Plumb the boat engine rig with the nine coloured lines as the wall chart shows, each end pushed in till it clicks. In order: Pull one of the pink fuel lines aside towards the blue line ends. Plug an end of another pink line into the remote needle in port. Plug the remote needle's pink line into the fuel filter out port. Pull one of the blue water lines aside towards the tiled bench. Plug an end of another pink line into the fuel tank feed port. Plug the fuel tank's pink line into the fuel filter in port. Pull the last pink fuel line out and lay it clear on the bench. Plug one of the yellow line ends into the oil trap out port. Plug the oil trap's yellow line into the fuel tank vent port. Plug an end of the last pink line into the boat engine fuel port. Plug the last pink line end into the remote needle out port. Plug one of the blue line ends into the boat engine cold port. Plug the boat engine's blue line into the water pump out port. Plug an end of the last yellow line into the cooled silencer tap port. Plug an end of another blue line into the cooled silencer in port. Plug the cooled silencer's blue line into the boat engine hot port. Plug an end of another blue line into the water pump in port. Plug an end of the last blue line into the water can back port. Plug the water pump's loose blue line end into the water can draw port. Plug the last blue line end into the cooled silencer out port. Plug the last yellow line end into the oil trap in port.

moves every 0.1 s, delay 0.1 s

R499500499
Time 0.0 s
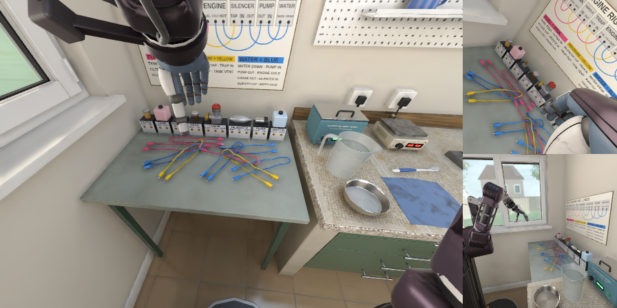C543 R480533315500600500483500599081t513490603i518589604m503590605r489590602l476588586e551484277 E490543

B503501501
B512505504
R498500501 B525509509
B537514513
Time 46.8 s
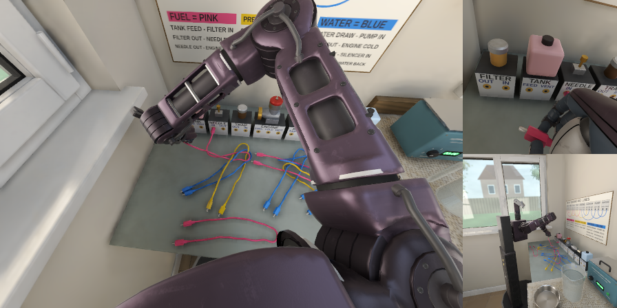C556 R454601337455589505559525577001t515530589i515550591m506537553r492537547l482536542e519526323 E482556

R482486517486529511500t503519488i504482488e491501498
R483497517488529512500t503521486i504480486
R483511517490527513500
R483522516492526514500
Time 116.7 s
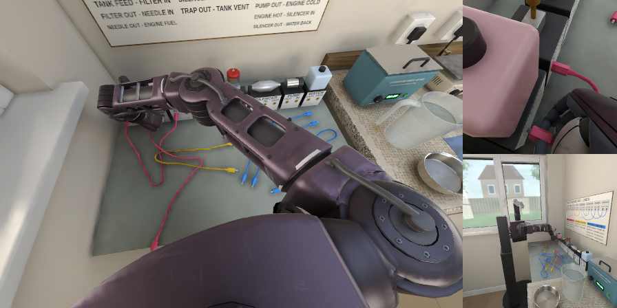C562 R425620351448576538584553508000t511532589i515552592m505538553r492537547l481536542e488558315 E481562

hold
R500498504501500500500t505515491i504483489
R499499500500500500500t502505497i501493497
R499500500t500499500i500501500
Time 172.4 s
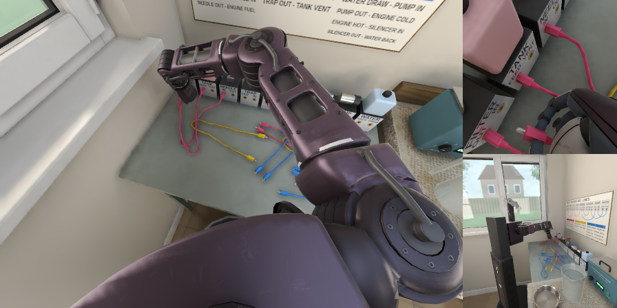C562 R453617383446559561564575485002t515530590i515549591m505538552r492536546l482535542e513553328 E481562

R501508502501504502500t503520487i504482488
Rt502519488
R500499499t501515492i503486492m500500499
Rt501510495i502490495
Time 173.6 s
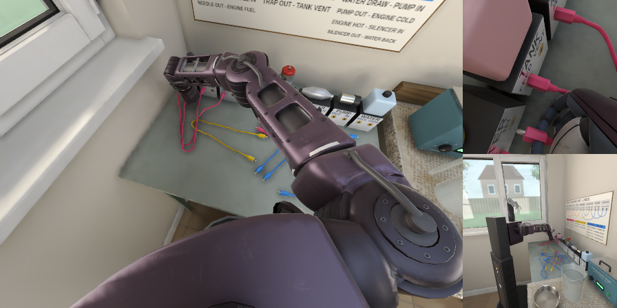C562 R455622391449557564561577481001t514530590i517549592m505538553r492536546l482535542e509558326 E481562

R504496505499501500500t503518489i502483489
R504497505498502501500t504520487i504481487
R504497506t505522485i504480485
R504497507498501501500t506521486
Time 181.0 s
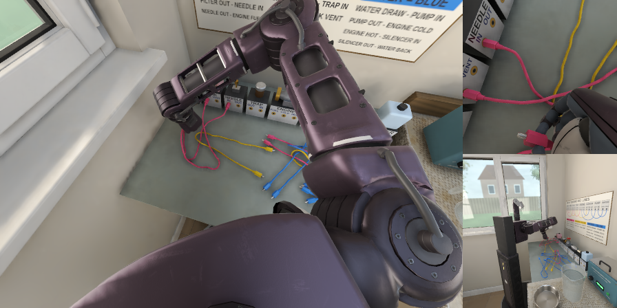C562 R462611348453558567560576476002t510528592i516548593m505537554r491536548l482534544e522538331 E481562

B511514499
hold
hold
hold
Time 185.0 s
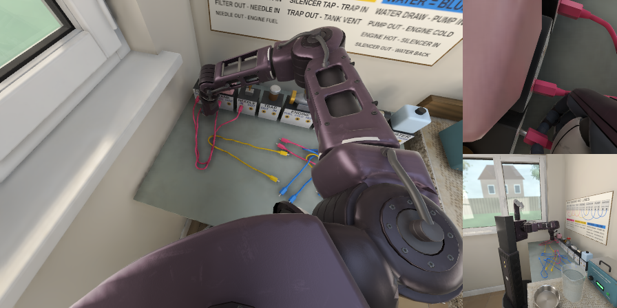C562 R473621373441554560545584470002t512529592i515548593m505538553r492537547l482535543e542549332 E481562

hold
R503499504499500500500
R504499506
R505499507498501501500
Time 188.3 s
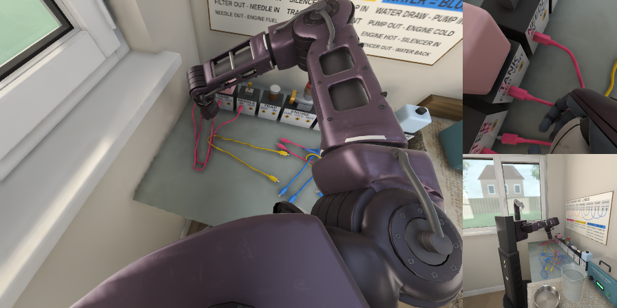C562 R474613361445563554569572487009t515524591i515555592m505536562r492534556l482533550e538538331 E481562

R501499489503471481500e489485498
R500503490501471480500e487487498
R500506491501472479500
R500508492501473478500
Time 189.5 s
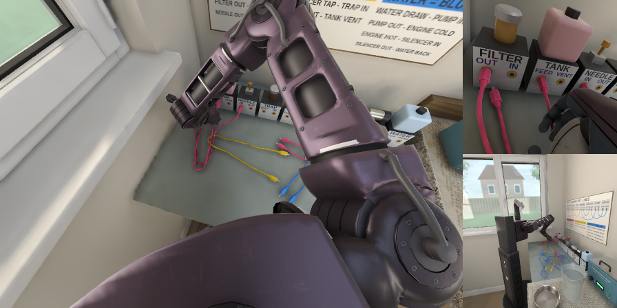C562 R476621351474594520572505569009t515524591i515555592m505536562r492534556l482533550e518533328 E481562

hold
R492505506501500501500
R484511512502499502500
R483515513502499502500e494524502
R487516510502499501500
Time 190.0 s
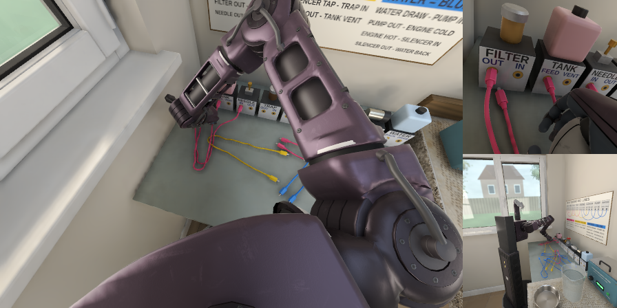C562 R472624354472594521572505570009t515524591i515555592m505536562r492534556l482533550e516538328 E481562

R494515505
R497512501
R499508499
Rt499499500l501500500
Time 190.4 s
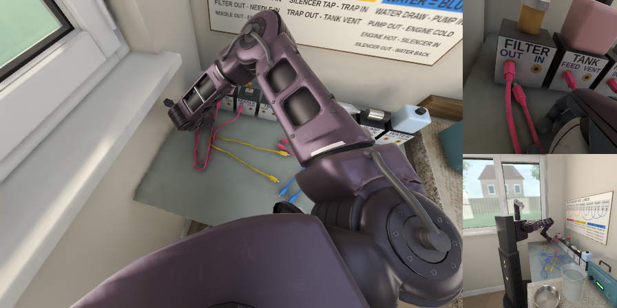C562 R470630357472593522571505570009t515524591i515555591m505536562r492534556l482533550e515544328 E481562

hold
hold
Rt499505500i500496501
R499502498
Rt500504500i500496500
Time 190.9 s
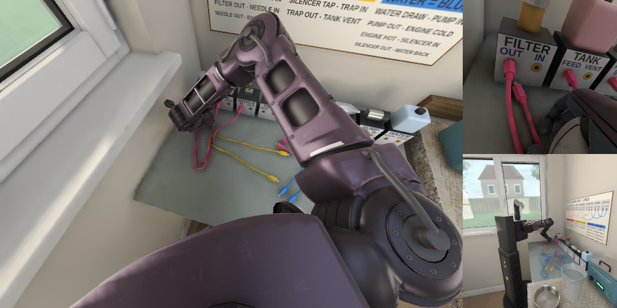C562 R470630357472593523571505570005t514527591i515552591m505536562r492534556l483533550e514544329 E481562

Ri500495500
hold
Rt500497500i501496501
Ri501496501
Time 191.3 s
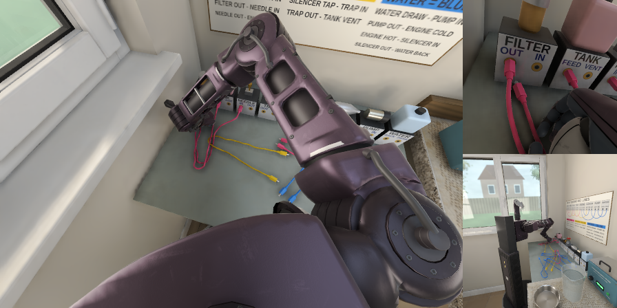C562 R470630357472593522571505570002t515527591i515548591m505536562r492534556l483533550e514544329 E481562

Ri501496500
Ri500496500
Ri500496500
R499502498i500496499
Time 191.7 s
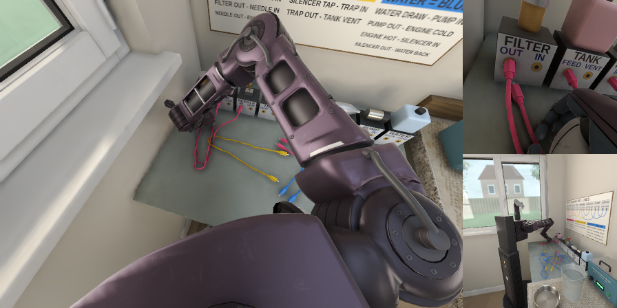C562 R470630357472593522571505570002t515525590i516543591m505536562r492534556l483533550e515544329 E481562

Ri501496499
Rt500505498i501497498r500500499
Rt501514494i502489492m500500498r500500498l500500498
Rt502521488i503483485m500500497r500500497
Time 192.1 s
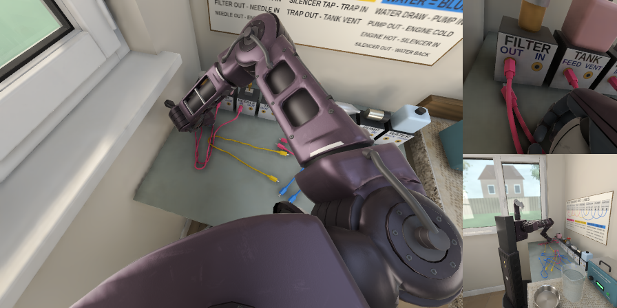C562 R470630357472593522571505570000t515527589i517541590m505536561r492534555l483533549e515544329 E481562

Rt503523487i504481483l500500498
Rm500500497r500500498l500500498
Rr500500498
Rt503523485i505480481m500500497r500500498l501500498
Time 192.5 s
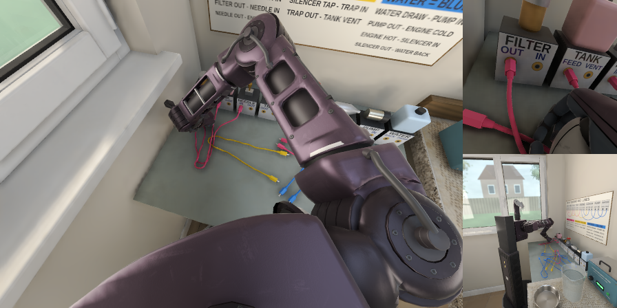C562 R470630357472593522571505570000t515529590i516541591m505537558r492534552l482533547e515544329 E481562

Rr500500498
Rm500500497r500500498l500500498
Rr500500498
Rm500500498r500500498l500501498
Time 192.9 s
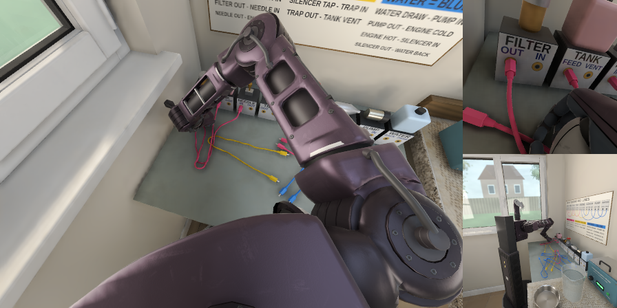C562 R470630357472593522571505570000t514529590i516541591m506537554r492534549l482533544e515544329 E481562

Rt504523485m500501498r500501498
R500500499
R500496499l500501499
R503491496t504524485r499501499
R507487491t503522486i505480481
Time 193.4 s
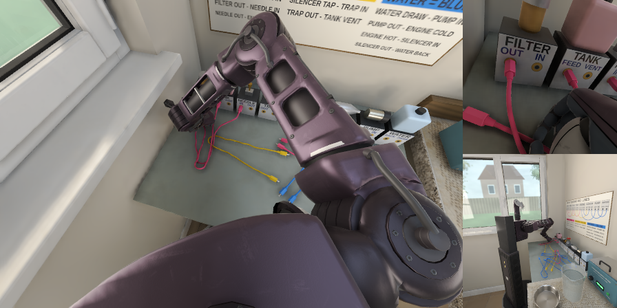C562 R470628356472593522571505570000t514529590i516541592m506538553r492535548l482535543e515542328 E481562

R513486485t503519489i504483485
R518488480t503521486i505481482r500501499
R516491482t504523485i506480480
Rt504524484i506479479
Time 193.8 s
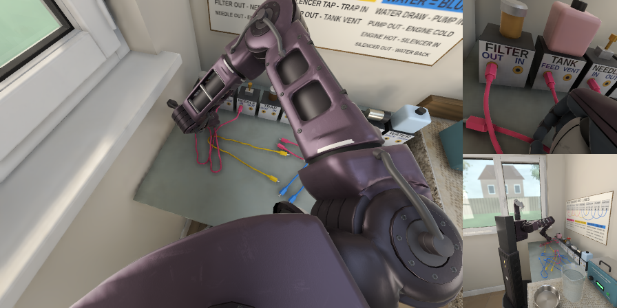C562 R476624350471593522571505570000t514530591i516541592m506538553r492536547l482535543e520537329 E481562

R502499496t503522485i505480481
Rt503518489i504483485l500501500
Rt502513493i503487490m500501499r500501499
R499499498500499500500t502512493i503488490
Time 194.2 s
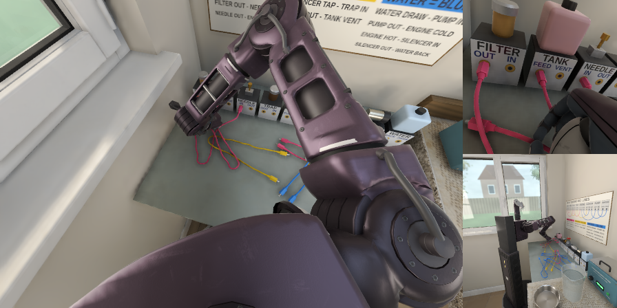C562 R477623349472593522571505570000t514529591i516541592m506538552r492536546l482536542e520537329 E481562

R499496485497490500500
R498493470494478500500m500500501r500500501
R498492461492471499500
R497492459492470498500l500499500
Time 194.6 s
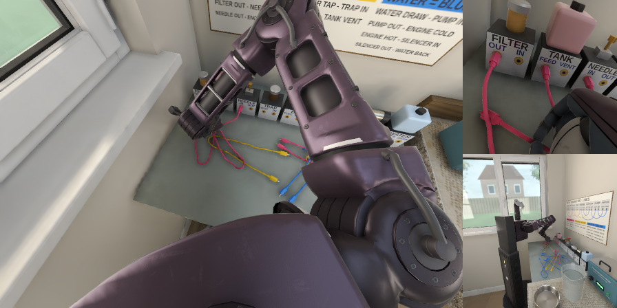C562 R476622339468594508552510585000t514529591i516541592m506538552r492537547l482536542e524533329 E481562

R497494460493471496500e503484497
R496496461494472495500
R496499463496474494500
R497501465497477494500e494500499
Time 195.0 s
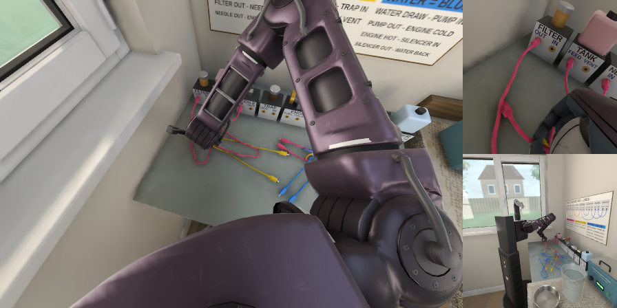C562 R475620324475596490517515597000t514529591i516541592m506538553r492537547l481535542e524528328 E481562

R498504467499479494500e494508501
R497505468500480494500e495514503
R497505469501481494500e492516502
R497505469501482494500e487513500
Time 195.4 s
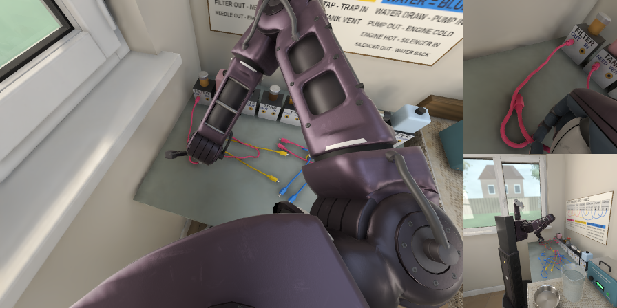C562 R475622311487598484491515598000t514529591i516541592m506538553r492537547l481535542e521533329 E481562

R498506469502481495500e479508496
R497506470502482495500e475505494
R498504479502488496500
hold
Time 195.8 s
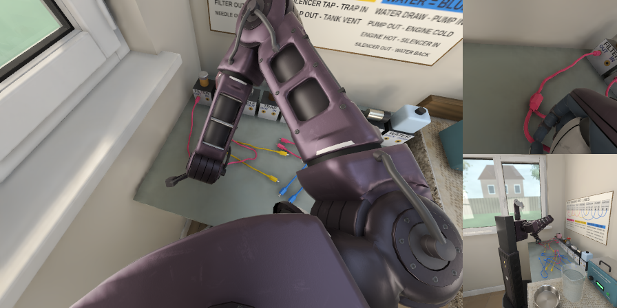C562 R474624300497599485470514594000t514529591i516541592m506538553r492537547l481535542e513535327 E481562

hold
hold
hold
hold
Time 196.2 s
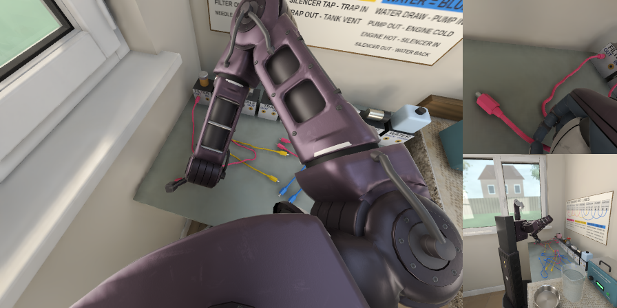C562 R474624300498599485469514594000t514529591i516541592m506538553r492537547l481535542e512535327 E481562

hold
R499500500
hold
hold
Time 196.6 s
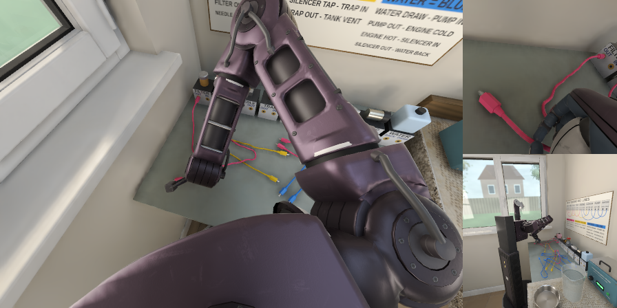C562 R474624300498599485469514594000t514529591i516541592m506538553r492537547l481535542e512535327 E481562

R500500499
hold
R500504499
R499512499
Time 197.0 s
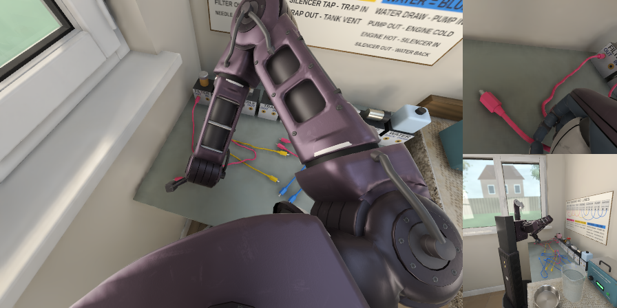C562 R474624300498599485469514594000t514529591i516541592m506538553r492537547l481535542e512536327 E481562

R499515499
R499510499
hold
R500500499
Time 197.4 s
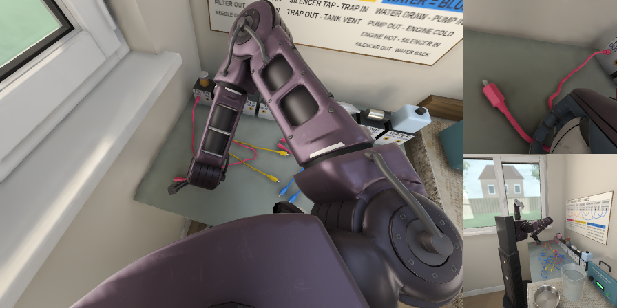C562 R474629300498599485469514594000t514529591i516541592m506538553r492537547l481535542e512540327 E481562

hold
hold
Rt501509496i502493494m500500501r500499501l500500501
Rt501500498i500505498m500498505r500498505l501499505
Rt500493499i498514499m500499506r500498507l501499504
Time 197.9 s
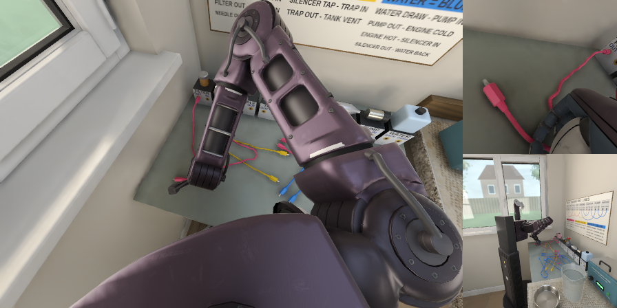C562 R474628300498599485469514594000t514530590i516543592m506538554r492535549l482534544e512540327 E481562

Rt500491501i498515500m500499507r500499504l501498505
Rt500493501r500500502l500499503
Rm500500503r500500502l500499502
Ri500501500l500500501
